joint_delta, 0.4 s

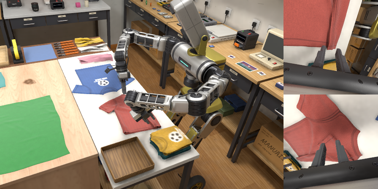R joints 93 50 -93 110 -79 71 -107, 423 -124 931, 2 35 -94, -25 -91 -34, 26. L joints 98 32 -106 83 -55 99 -43, 396 149 923, -55 -4 -84, -84 5 54, 26. Torso joints 366. Base. Camera 905 961 1767, -39 -71 -58, -89 45 5

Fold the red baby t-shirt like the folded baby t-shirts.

R531449477438504529639503 L515491505491472486497503 T502 B500500500
